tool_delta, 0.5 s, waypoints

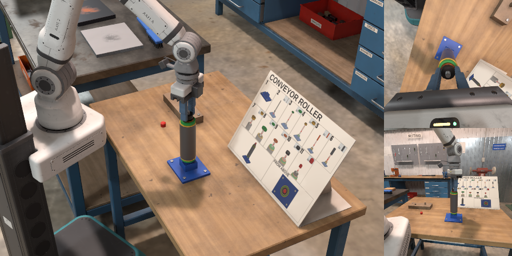R -16 926 1357, 0 100 0, 53 0 85, 30. Camera 1943, 0 59 81, 100 0 0

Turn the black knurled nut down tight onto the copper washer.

R500500500500501621470
